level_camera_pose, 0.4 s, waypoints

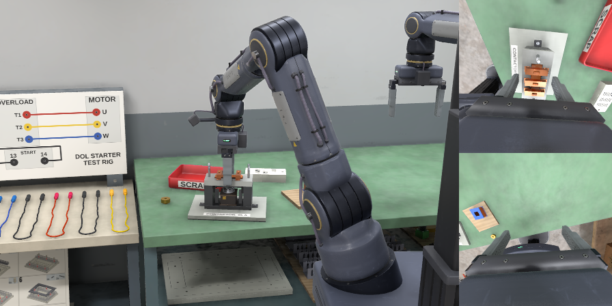R 487 339 1524, 0 100 0, 100 0 3, 110. L 0 483 1423, 0 100 0, 8 0 100, 69. Base. Camera 577, 0 29 96, 100 0 0
R622585631500600500600500503110 L500621606500600500508500600069 B500500500

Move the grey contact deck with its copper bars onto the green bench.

L500622606500600500508500600050
